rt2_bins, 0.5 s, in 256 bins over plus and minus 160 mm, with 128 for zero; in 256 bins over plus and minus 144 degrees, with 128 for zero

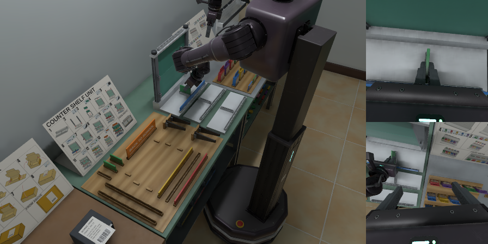R 527 -213 357, 13 3 -99, 46 -89 3, 110. L 523 -12 68, 49 11 -86, 22 -98 0, 5. Base. Camera -410 1045 1137, 49 -54 -69, -74 -67 0

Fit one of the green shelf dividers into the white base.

0 128 128 128 128 128 128 1 128 128 119 128 128 128 255 128 128 128
